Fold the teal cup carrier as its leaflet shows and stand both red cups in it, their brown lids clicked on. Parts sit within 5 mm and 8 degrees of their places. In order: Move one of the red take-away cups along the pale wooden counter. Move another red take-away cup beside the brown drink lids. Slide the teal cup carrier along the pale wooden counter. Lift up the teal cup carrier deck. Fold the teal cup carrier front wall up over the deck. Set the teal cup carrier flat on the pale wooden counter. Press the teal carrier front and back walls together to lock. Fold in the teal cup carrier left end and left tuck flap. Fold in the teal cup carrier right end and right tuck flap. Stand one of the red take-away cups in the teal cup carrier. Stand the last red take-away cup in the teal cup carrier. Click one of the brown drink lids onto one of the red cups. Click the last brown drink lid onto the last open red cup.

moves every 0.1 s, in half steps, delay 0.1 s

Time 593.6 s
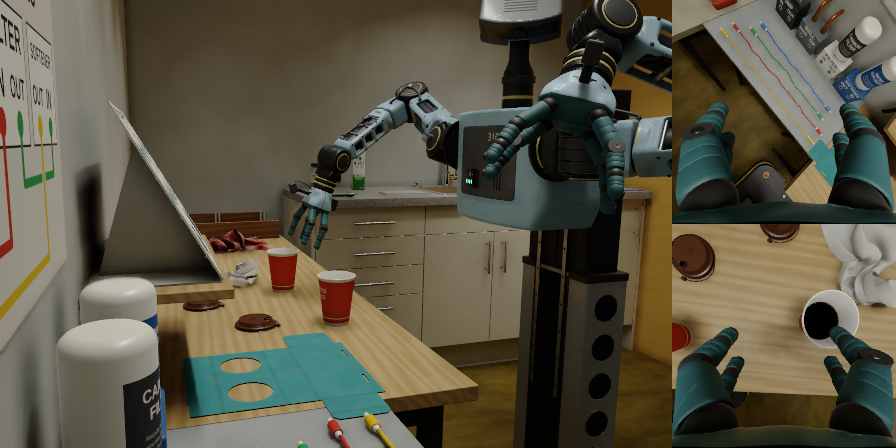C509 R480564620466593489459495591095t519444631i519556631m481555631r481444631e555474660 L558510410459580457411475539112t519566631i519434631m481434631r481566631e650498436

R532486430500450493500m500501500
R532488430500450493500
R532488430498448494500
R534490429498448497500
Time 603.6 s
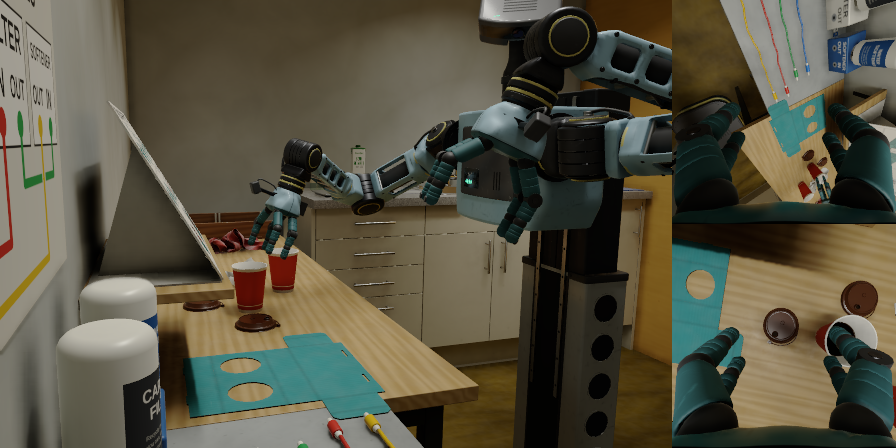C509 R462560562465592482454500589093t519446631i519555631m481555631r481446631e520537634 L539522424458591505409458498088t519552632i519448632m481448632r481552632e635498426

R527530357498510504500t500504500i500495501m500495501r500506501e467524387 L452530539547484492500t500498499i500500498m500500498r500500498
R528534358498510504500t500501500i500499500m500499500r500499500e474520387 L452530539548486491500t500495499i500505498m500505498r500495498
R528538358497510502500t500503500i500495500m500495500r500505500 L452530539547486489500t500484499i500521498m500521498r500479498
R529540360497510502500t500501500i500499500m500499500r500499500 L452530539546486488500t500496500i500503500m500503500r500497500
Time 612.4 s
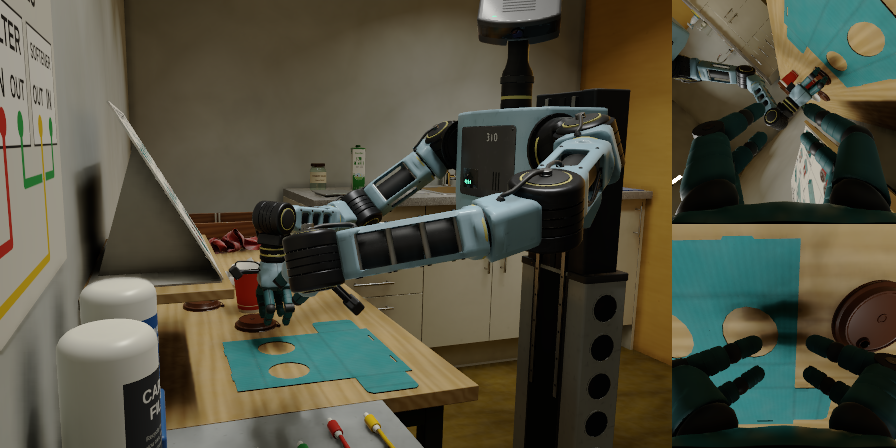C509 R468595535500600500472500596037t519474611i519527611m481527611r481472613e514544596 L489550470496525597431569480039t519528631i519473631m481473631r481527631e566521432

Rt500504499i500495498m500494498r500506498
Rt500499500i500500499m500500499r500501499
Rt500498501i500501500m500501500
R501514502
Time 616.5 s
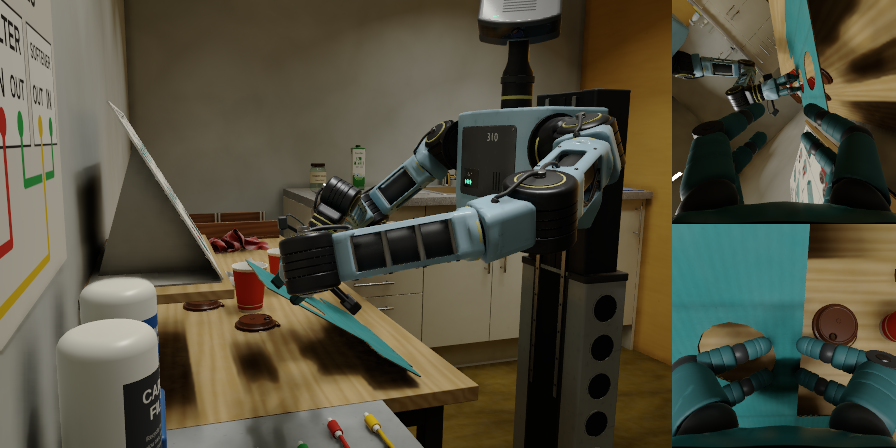C509 R475574538446583484472500596020t519482608i519519608m481519609r481481609e521548618 L489550471496524597431570480039t519528631i519472631m481472631r481528631e565522433

R544448512490500533500
R526470508494500519500
hold
hold
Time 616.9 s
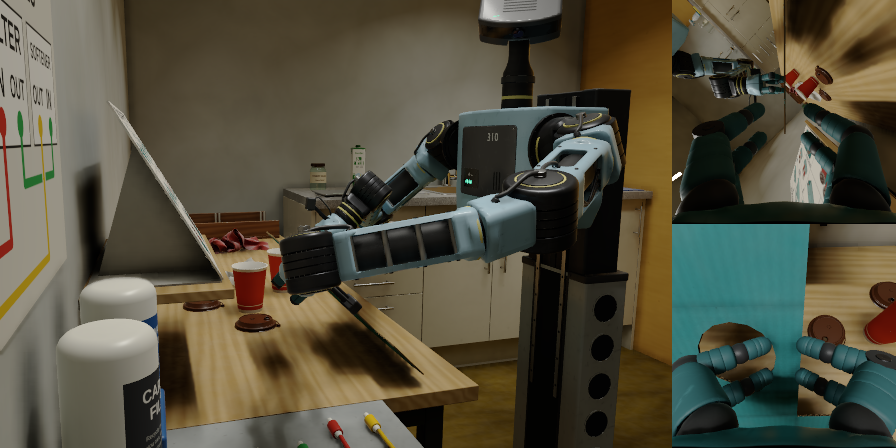C509 R481566539432571480472500596020t519482608i519519608m481519609r481481609e524548624 L489550471496524597431570480039t519528631i519472631m481472631r481528631e565522433

R501500502500500500500
hold
L499496516t500495500i500505500m500505500r500495500
L491494542
L484494562i500505500m500505500r500495500
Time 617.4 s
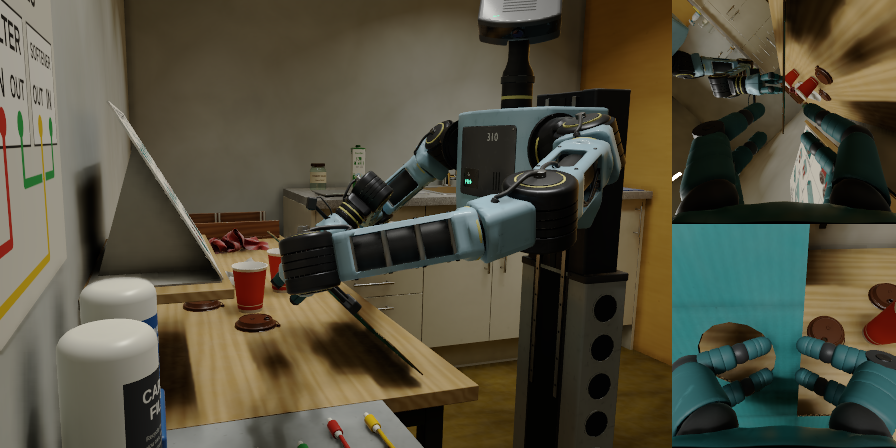C509 R481566539432571480472500596021t519482608i519519609m481519609r481481609e524548624 L489550472496524597431570480038t519527631i519473631m481473631r481527631e565522433

Rt500504498m500491495 L482494572t500496500i500505500m500505500r500495500
R501498502 L484496565t500494498i500510497m500510497r500490497
L490498550t500497500i500502500m500502500r500498500
L494498532t500492498i500513496m500513496r500487496
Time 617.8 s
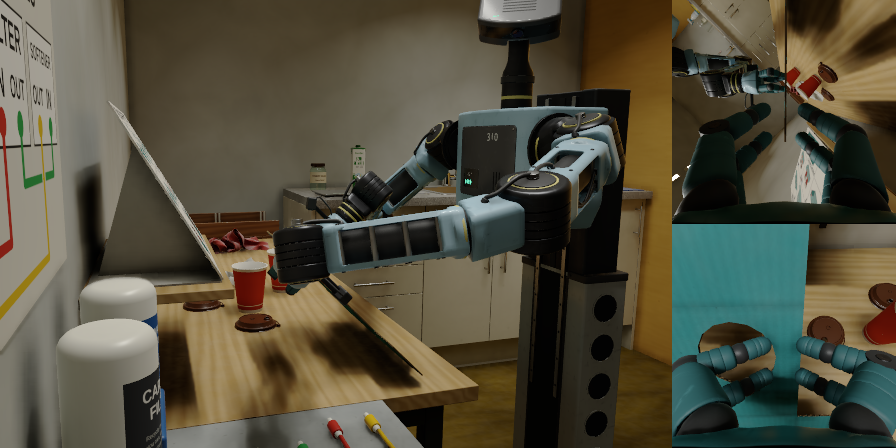C509 R481566540432571480472500596021t519482609i519518608m481519609r481481609e524548624 L485549482497524597431570480025t519521631i519480631m481480631r481520631e563523435

Lt500502501i500498501m500498501r500502501
Lt500502501i500497501m500497501r500503501
hold
Lt500496501i500502501m500502501r500498501
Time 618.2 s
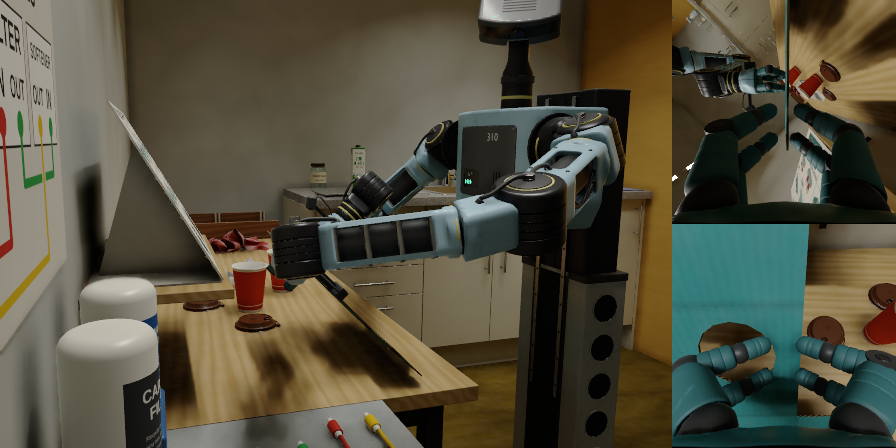C509 R481566539432571480472500596020t519481609i519518608m481518609r481481609e524548624 L484549485497524597431570480019t519519630i519484630m481484630r481516630e562523435

hold
Lt500495500
Lt500494500i500505500m500505500r500495500
Lt500494500i500505500m500505500r500495500
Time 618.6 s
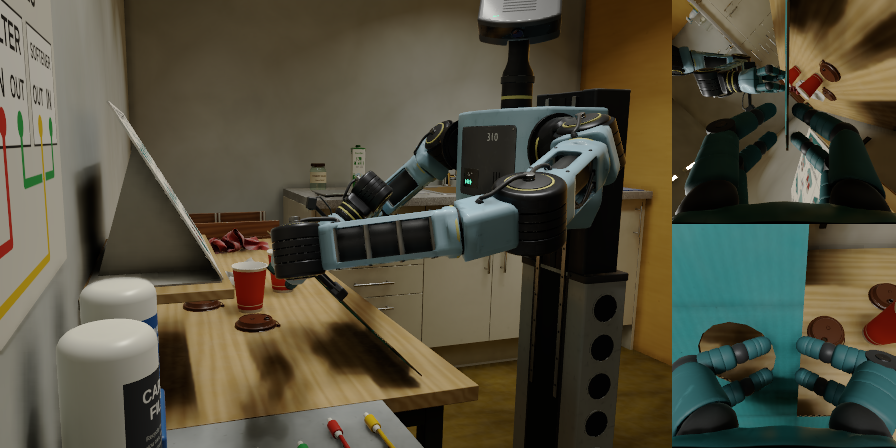C509 R481566539432571480472500596020t519481609i519518608m481518609r481481609e524548624 L484549485496524597431570480014t519515631i519485631m481485631r481515631e562523435

Lt500494500i500505500r500495500
Lt500494500i500505500m500505500r500495500
Lt500494499i500505500m500505500r500495500
Lt500499499i500505500m500505500r500495500
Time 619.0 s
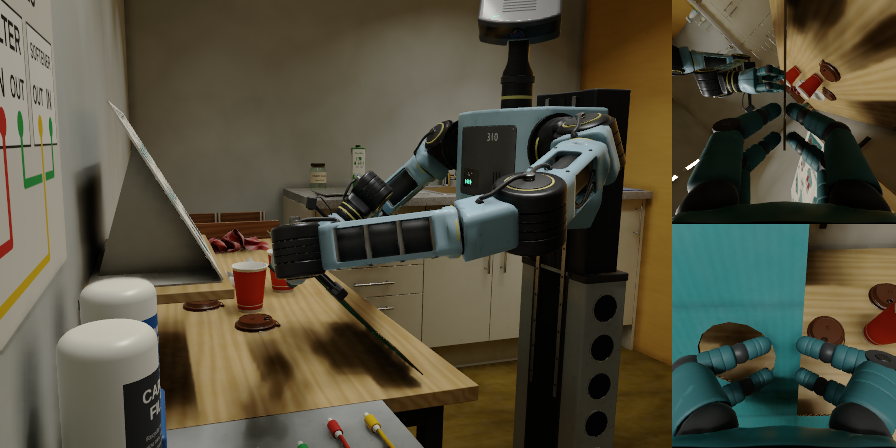C509 R481566539432571480472500596020t519481609i519518609m481519609r481481609e524548624 L484549485496524597431570480004t519509632i519489631m481489631r481511631e562523435

Lt500498499i500501500m500501500r500497500
Lt500489495i500514493m500514493r500486493
Lt500480489i500527483m500526483r500473483
Lt500475484i500535473m500535474r500466473
Lr500467475
Rt500504498m500491493r500509494 Li500534474
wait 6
Rt500502500i500496498m500495497r500505498
Rt500500501i500500499m500501500r500500501
Rt500498500i500502500m500502500r500498500
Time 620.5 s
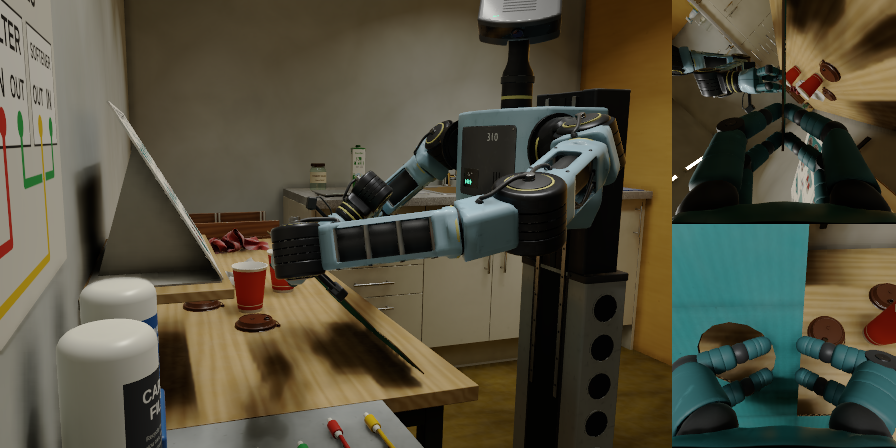C509 R481566539432571480472500596021t519481609i519518609m481519609r481481609e524548624 L484549486496524597431570480000t519505630i519493631m481494630r481506630e562523435

Rt500495500i500505500m500505500r500495500
Rt500492501i500508502m500507502r500493501
Rt500494501 L503498500
Rt500497501
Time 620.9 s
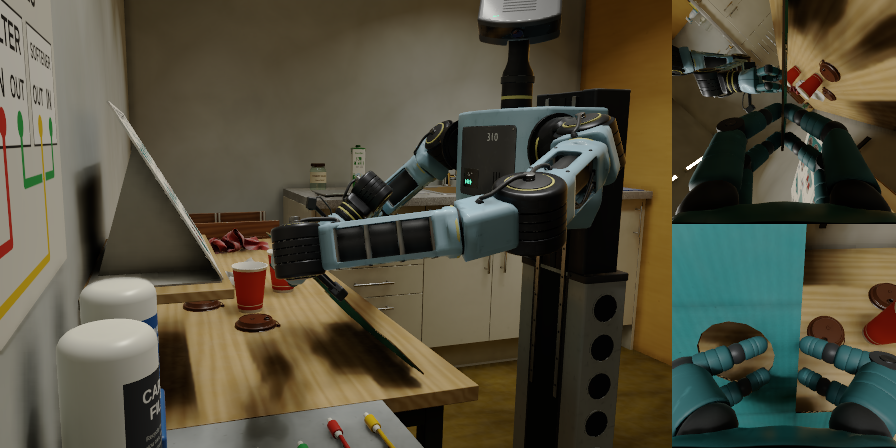C509 R481566539432571480472500596029t519477609i519522609m481522609r481477610e524548624 L484549485496524597431570480000t519505630i519493631m481493630r481505630e562523435

hold
R507496502m500501500 Lt500477486
R514488505
R522478509
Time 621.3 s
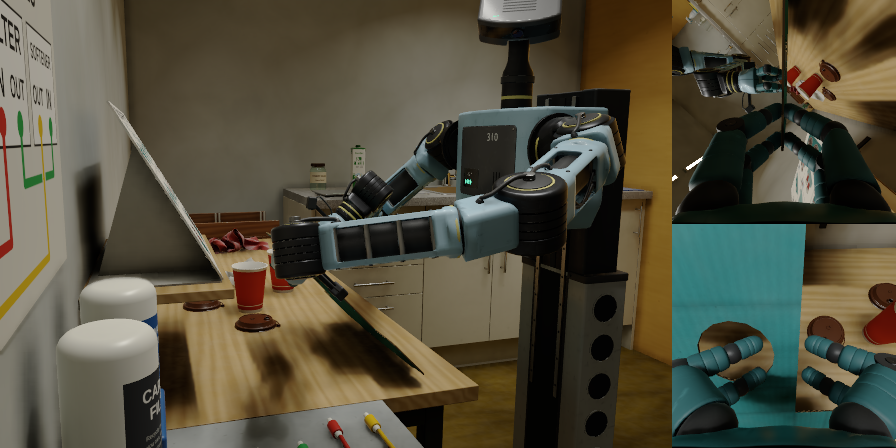C509 R481566540432571480472500596036t519474610i519526610m481526611r481474611e524548624 L484549485496524597431570480000t519505630i519493631m481493630r481505630e562523435

R530470510
R529470508
R519480506e493494498
R510490503
